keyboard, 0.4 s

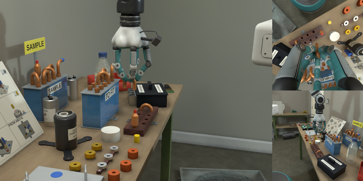R -16 247 975, 0 100 0, -100 0 9, 22, tips 0 -21 146, 15 -5 146, 9 10 147, -14 18 146, -10 -4 146. Base. Camera 414, 0 29 96, 100 -1 0

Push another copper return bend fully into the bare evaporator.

> a67 r52 w11 e14 x15
